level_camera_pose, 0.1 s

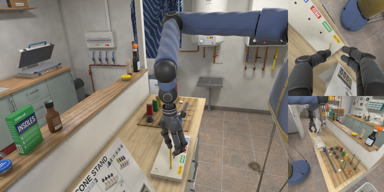R 90 578 736, 6 100 -2, 49 -5 -87, 30, tips 0 -26 176, 15 26 178, -15 26 178. Base. Camera 1600, -3 39 92, 100 7 0
R523645434506600498549495413030t500500500i500500500m500500500 B500500500

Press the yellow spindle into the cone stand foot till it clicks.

R523646434508600497549493413034t500495502
